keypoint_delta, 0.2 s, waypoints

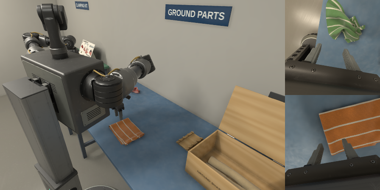R -175 728 980, 4 100 -5, 58 -6 -81, 54. L -522 560 1262, 0 100 -1, 76 0 65, 61. Base. Camera 803, -1 49 87, 100 1 0

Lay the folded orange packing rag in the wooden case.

R500518500500500501500500501 L500500500 B500500500
